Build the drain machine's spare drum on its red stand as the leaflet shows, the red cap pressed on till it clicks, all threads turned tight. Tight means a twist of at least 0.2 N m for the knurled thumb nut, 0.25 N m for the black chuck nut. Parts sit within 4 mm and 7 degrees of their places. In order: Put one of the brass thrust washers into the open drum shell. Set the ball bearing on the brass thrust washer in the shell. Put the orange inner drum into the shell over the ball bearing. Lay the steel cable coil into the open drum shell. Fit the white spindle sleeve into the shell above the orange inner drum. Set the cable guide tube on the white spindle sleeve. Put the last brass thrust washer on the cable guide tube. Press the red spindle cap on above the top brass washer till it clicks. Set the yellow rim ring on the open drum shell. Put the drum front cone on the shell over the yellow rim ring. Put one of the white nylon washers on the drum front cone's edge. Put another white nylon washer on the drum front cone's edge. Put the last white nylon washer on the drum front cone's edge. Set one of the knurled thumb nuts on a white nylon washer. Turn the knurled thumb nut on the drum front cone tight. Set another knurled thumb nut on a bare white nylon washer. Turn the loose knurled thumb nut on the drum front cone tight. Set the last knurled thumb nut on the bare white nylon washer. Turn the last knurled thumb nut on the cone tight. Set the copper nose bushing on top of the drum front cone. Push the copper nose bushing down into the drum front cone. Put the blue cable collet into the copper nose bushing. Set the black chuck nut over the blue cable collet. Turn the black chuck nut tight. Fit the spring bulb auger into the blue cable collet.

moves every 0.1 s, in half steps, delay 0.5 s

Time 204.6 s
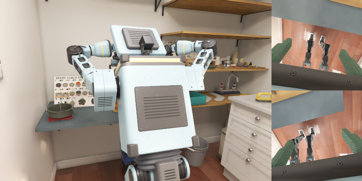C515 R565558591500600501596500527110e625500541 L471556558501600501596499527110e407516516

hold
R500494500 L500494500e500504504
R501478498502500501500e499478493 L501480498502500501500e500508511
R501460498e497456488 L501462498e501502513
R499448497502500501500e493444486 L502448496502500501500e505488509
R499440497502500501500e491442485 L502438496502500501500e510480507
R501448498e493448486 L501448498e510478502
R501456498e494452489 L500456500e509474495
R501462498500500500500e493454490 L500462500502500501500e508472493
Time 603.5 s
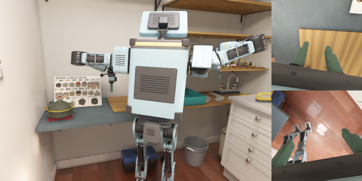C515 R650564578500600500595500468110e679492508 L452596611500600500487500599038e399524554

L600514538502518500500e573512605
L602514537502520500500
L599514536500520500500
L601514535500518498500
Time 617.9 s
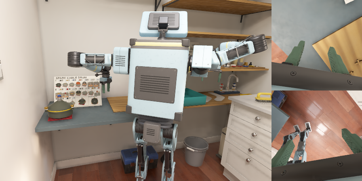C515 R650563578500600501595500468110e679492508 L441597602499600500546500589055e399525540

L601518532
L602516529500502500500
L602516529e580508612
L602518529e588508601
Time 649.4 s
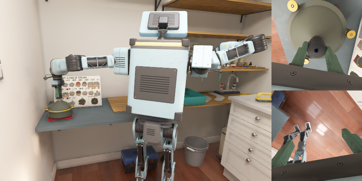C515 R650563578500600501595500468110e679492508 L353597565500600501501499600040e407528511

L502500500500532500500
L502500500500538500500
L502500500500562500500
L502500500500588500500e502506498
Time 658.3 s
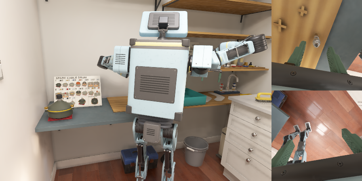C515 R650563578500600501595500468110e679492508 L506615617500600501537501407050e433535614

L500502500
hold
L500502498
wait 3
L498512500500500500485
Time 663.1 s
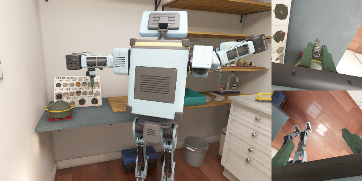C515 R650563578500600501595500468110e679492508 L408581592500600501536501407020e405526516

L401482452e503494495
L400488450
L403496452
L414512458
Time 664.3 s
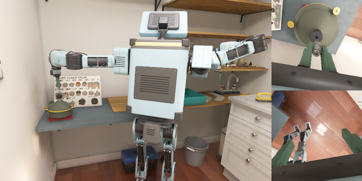C515 R650563578500600501595500468110e679492508 L353578565500600501536500407020e408524509

hold
L500498500
L500496502
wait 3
L500504500
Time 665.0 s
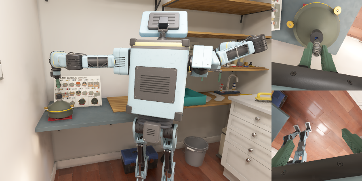C515 R650563578500600501595500468110e679492508 L354580565500600501536501407020e408525509

L498508500
L498510500
L498510500
L500510500
L500510500
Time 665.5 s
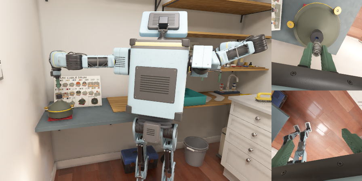C515 R650563578500600501595500468110e679492508 L354579565500600501536501407020e408525510

L500510500
L500510500
L500510500
L500510500
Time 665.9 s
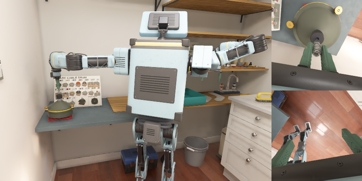C515 R650563578500600501595500468110e679492508 L353581565500600501536501407020e408526510

L500508500
L500510500
L500510500
L500510500
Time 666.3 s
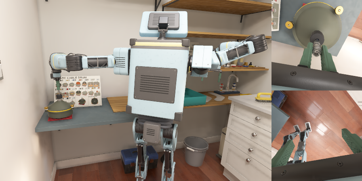C515 R650563578500600501595500468110e679492508 L353584565500600500536500407020e408527510

L500510500
L500510500
L500508500
L500506500
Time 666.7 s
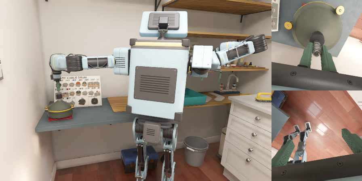C515 R650563578500600501595500468110e679492508 L353586565500600501536501407020e408528510

hold
L500500500
hold
hold
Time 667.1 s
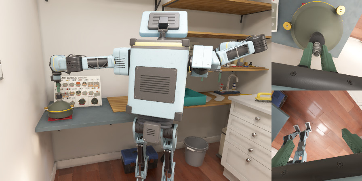C515 R650563578500600501595500468110e679492508 L353588565500600500536500407020e408529510

hold
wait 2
L500500500500500500511
hold
hold
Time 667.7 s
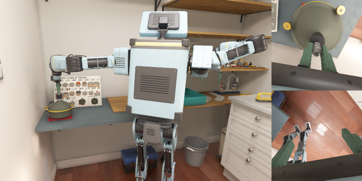C515 R650563578500600501595500468110e679492508 L353588565500600500536500407020e408529510

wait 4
L500490500
L500474500500500500539
L505450503
L514432508
L534434523
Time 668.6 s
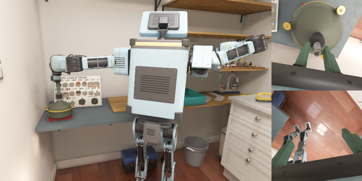C515 R650563578500600501595500468110e679492508 L353588565500600500536501407031e408529510

L562452542
L580476555
L589498560
L589512560e495510509
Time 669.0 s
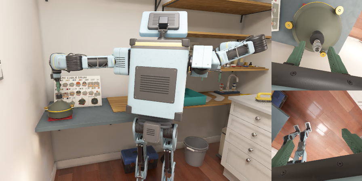C515 R650563578500600501595500468110e679492508 L354582565500600501536501407059e408526510

L589518558e491512516
L582518555e489508520
L571516547e490506522
L553514536
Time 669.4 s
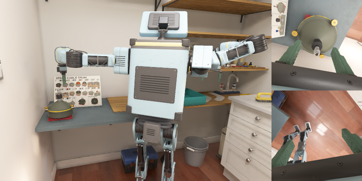C515 R650563578500600501595500468110e679492508 L365572573499600500536501407070e408521509

L537508524
L520504513
hold
L500500502
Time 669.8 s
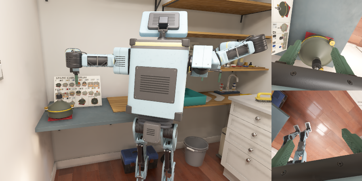C515 R650563578500600501595500468110e679492508 L384575585499600500536501407070e407523511

hold
L500500500
hold
hold
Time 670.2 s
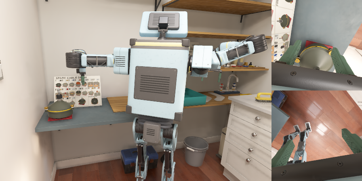C515 R650563578500600501595500468110e679492508 L393577591499600500536501407070e405523515

hold
hold
hold
hold
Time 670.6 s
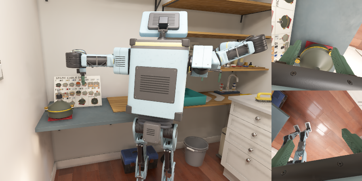C515 R650563578500600501595500468110e679492508 L393577591500600500536501407070e405523515

hold
hold
hold
hold
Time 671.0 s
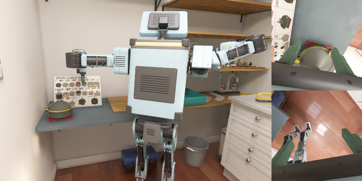C515 R650563578500600501595500468110e679492508 L393577591500600500536501407070e405523515

hold
hold
hold
hold
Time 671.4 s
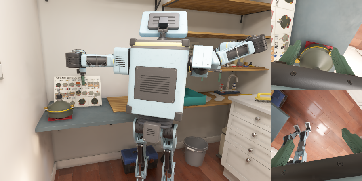C515 R650563578500600501595500468110e679492508 L393577591500600500536501407070e405523515

done
